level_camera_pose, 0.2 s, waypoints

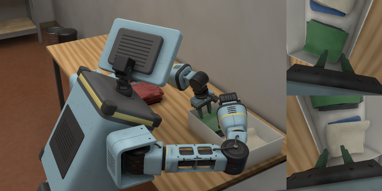R 391 971 1268, 22 97 11, 85 -25 46, 40. L 294 969 1449, 23 96 13, -85 27 -46, 40. Base. Camera 1085, -1 51 86, 100 2 0
R598743567522597511585475546040 L573742612523596513415527454040 B500500500

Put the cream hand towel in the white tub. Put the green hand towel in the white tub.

R597741566521597511586476546040 L573741612522597512415525454040
